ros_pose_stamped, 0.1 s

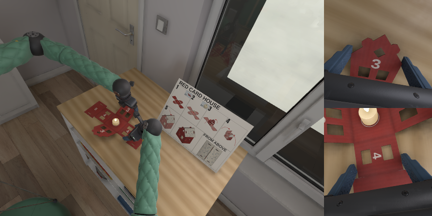R 765 -40 16, -19 59 -79, 95 31 0, 89. L 841 102 34, 25 8 -96, 31 -95 0, 97. Camera 486 -501 864, 47 45 -76, 78 -61 12
right_pose: {position: {x: 0.7650, y: -0.0397, z: 0.0156}, orientation: {x: -0.556, y: -0.764, z: -0.192, w: 0.264}}
right_gripper: {position: 0.0889}
left_pose: {position: {x: 0.8414, y: 0.1020, z: 0.0343}, orientation: {x: -0.979, y: -0.157, z: -0.132, w: 0.020}}
left_gripper: {position: 0.0969}

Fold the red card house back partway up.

right_pose: {position: {x: 0.7655, y: -0.0397, z: 0.0137}, orientation: {x: -0.559, y: -0.763, z: -0.195, w: 0.261}}
right_gripper: {position: 0.0831}
left_pose: {position: {x: 0.8322, y: 0.0993, z: 0.0479}, orientation: {x: -0.960, y: -0.149, z: -0.234, w: 0.037}}
left_gripper: {position: 0.0932}
